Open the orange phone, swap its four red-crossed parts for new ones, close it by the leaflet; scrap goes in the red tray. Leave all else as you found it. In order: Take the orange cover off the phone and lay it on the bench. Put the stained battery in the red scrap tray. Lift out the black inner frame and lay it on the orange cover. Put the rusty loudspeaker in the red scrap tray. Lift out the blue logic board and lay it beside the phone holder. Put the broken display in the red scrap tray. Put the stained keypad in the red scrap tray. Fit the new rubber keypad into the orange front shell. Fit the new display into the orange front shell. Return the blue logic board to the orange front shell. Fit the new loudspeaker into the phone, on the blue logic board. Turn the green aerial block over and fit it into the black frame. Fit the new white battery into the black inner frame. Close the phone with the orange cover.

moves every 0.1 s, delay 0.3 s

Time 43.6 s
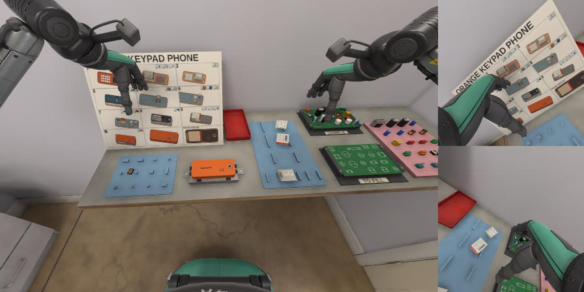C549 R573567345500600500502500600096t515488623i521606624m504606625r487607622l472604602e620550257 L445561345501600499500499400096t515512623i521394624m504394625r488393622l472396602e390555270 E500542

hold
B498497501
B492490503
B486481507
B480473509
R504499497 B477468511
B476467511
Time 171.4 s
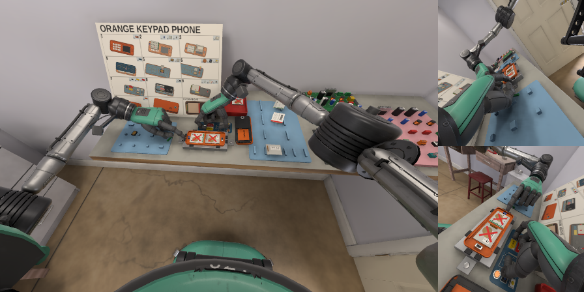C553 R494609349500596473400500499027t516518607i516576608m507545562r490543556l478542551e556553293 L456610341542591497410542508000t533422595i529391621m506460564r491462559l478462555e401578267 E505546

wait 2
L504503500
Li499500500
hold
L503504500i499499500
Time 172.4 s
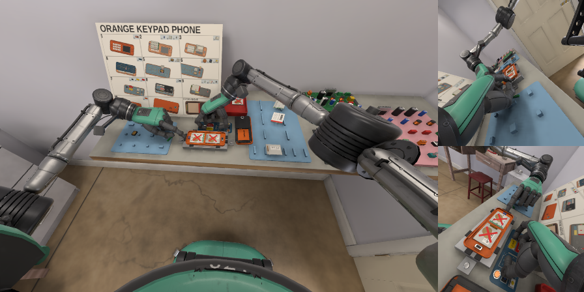C553 R494609349500596473400500499027t516518607i516576608m507545562r490543556l478542551e556553293 L457610341542591497410542508000t533422595i529390622m506460564r491462559l478462555e401578267 E505546

Rt500499500i500501500
Rt500498501i500502500 L504504500
Rt500497501i500503500 L504504500i499499499
Rt499497502i499503501m500500501r500500501l500500501
L504504500
Ri500501501 Li499498500
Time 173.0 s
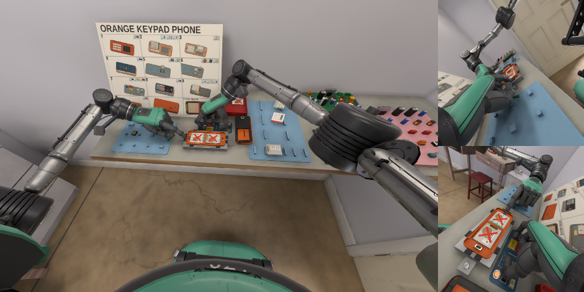C553 R494609349500596473400500499030t517516607i516578608m507545562r490543556l478542551e557553293 L457610341543590497410543508000t533422595i529391621m506460564r491462559l478462555e401578267 E505546

R501497500t499498501 L505504500
R501491500
R501485500t500499500m500499502r500499501l500499501
R501482500t500500499m500499506r500498503
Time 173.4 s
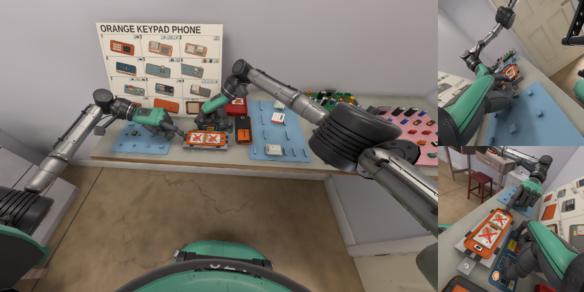C553 R494608349500596473400500499033t516514609i516580609m507545563r490543557l478542552e557553293 L457610341543590497410543508000t533422595i529391622m506460564r491462559l478462555e402578267 E505546

R501486501t500501499m500498507r500499503l501498503
R501493501m500500506r500499507l501499503 Li499497499
Rm500500505
Rl500500502 Li499496499
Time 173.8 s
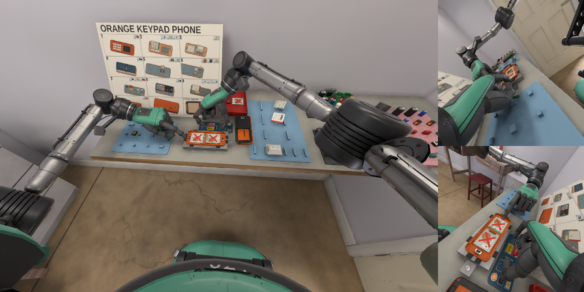C553 R494602349500596473400500499032t516514608i516580609m507543569r490541559l478540554e559550293 L457610341543590497410543508000t533422595i529392622m506460564r491462559l478462555e402578267 E505546

Rr500500502
Rm500500501l500500502 Li499496499
L504504500
R502501501i500499499l500500502 Li499495498
hold
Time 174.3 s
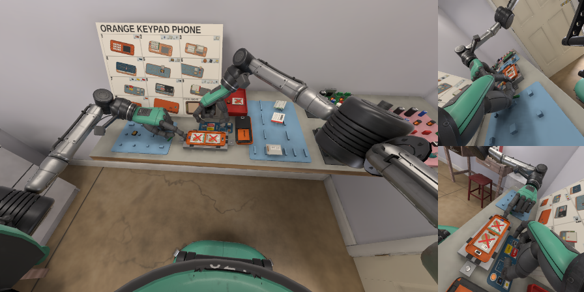C553 R494602349500596473400500499032t516515608i516580609m507543574r490541566l478540558e559550293 L457610341543590497410543508000t533422595i529391622m506460564r491462559l478462555e402578267 E505546

hold
R502500500l501499501
Li499495498
hold
hold
